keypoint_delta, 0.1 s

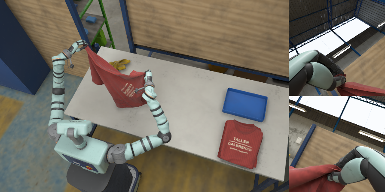R -120 1415 1009, -23 62 75, 30 -69 66, 0, tips 13 32 106, 18 42 105, 3 40 105. L -502 1264 1150, 69 46 56, -37 89 -29, 0, tips 15 -34 103, 17 -48 105, 4 -47 105. Base. Camera 2877, -8 86 51, 100 9 0

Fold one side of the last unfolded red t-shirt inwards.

R491466495521501506521492510t502521492i499487494m501495497 L487502501493498511489506510t500489496i500511496m500503498 B500500500
